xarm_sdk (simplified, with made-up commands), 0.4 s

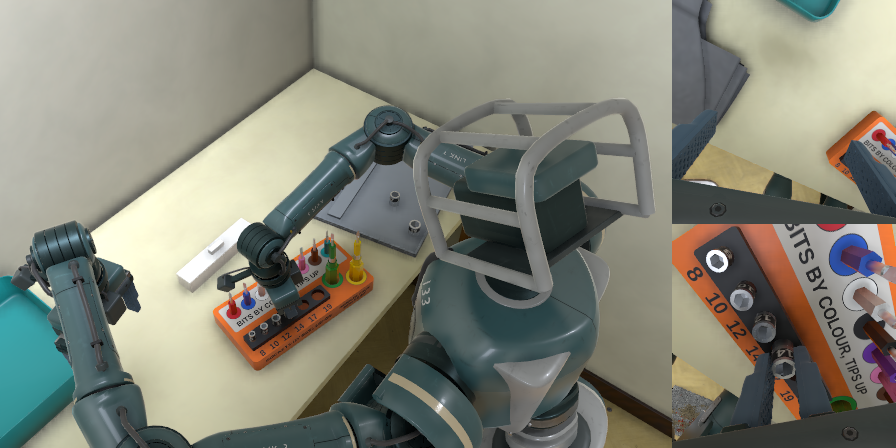R 391 65 73, -8 -16 -98, 89 -46 0, 18. L 490 352 251, 0 0 -100, 26 -97 0, 110. Base. Camera -66 532 1060, 39 -53 -76, -80 -60 1
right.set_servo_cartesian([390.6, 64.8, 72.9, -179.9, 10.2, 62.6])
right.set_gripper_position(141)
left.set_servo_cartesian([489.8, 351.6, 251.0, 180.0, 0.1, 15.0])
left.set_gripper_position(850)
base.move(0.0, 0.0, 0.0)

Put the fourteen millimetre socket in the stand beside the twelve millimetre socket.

right.set_servo_cartesian([390.6, 64.8, 63.4, -180.0, 10.2, 62.6])
right.set_gripper_position(0)
left.set_servo_cartesian([489.7, 351.4, 251.1, 180.0, 0.1, 15.0])
base.move(0.0, -0.1, 0.0)
